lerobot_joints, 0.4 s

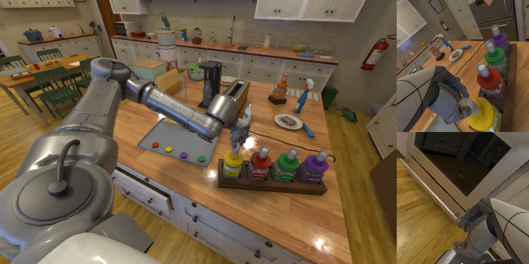R joints 0 16 -73 20 -129 43 2, -20 -318 472, 0 0 -100, -93 -37 0, 30, tips 15 28 134, 25 74 135, 6 74 135, -11 74 131. L joints 76 69 -88 132 42 -61 82, 591 180 1151, 0 0 -100, -97 23 0, 17, tips 16 -34 134, 25 -66 135, 6 -68 135, -11 -47 60. Torso joints 895. Base. Head 35 40. Camera 123 49 1603, 63 44 -64, 57 -82 0
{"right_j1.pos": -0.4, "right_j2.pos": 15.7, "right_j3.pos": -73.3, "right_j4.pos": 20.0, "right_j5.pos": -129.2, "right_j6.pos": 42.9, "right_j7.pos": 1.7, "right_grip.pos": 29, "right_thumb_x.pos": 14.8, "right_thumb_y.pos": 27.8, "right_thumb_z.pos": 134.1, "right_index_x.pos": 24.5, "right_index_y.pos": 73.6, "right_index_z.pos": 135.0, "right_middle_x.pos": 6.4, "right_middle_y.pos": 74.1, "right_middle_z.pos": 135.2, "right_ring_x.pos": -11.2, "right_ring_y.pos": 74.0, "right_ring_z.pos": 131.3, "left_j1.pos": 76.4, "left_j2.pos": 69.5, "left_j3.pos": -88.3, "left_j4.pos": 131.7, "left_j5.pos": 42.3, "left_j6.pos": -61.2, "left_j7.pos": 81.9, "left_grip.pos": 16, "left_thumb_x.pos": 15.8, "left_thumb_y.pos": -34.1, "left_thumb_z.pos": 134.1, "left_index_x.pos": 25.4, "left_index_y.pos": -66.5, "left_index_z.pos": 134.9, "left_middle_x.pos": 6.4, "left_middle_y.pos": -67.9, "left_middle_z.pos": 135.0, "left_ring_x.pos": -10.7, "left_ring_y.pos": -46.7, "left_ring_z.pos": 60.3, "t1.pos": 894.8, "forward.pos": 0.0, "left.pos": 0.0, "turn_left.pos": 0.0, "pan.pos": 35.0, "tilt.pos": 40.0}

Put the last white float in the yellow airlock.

{"right_j1.pos": -0.4, "right_j2.pos": 15.7, "right_j3.pos": -73.3, "right_j4.pos": 20.0, "right_j5.pos": -129.2, "right_j6.pos": 42.9, "right_j7.pos": 1.7, "right_grip.pos": 29, "right_thumb_x.pos": 14.6, "right_thumb_y.pos": 27.6, "right_thumb_z.pos": 134.1, "right_index_x.pos": 24.7, "right_index_y.pos": 73.6, "right_index_z.pos": 134.6, "right_middle_x.pos": 6.4, "right_middle_y.pos": 74.1, "right_middle_z.pos": 135.2, "right_ring_x.pos": -11.3, "right_ring_y.pos": 74.0, "right_ring_z.pos": 131.3, "left_j1.pos": 76.4, "left_j2.pos": 69.5, "left_j3.pos": -88.3, "left_j4.pos": 131.7, "left_j5.pos": 42.3, "left_j6.pos": -61.2, "left_j7.pos": 81.9, "left_grip.pos": 19, "left_thumb_x.pos": 15.6, "left_thumb_y.pos": -32.9, "left_thumb_z.pos": 133.3, "left_index_x.pos": 25.6, "left_index_y.pos": -68.6, "left_index_z.pos": 135.1, "left_middle_x.pos": 6.4, "left_middle_y.pos": -70.1, "left_middle_z.pos": 135.2, "left_ring_x.pos": -10.7, "left_ring_y.pos": -46.0, "left_ring_z.pos": 60.7, "t1.pos": 894.8, "forward.pos": -0.1, "left.pos": 0.1, "turn_left.pos": 0.0, "pan.pos": 35.0, "tilt.pos": 40.0}
